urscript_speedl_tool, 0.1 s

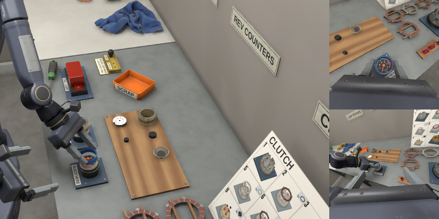R -260 795 724, 57 48 67, 65 24 -72, 110. L -186 964 944, 61 76 -22, -33 0 -94, 53. Camera 1044, 3 64 77, 100 -4 0

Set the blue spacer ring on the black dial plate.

speedl(in_tool([0.000, 0.000, 0.000, 0.00, 0.00, 0.00]), a=5) # right
rq_move(0) # right
speedl(in_tool([-0.008, -0.006, 0.014, 0.00, 0.00, 0.00]), a=5) # left
rq_move(139) # left
